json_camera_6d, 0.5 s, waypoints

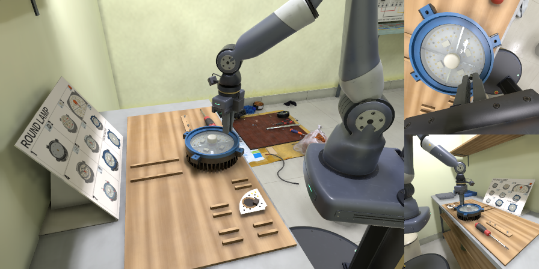R 82 -20 846, 2 85 53, 63 -42 66, 8. Camera 545, -2 -85 -52
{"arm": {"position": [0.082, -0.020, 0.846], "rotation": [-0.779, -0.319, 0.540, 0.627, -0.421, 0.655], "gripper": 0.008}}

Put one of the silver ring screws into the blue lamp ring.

{"arm": {"position": [0.119, 0.017, 0.802], "rotation": [-0.849, -0.256, 0.462, 0.528, -0.452, 0.719], "gripper": 0.000}}
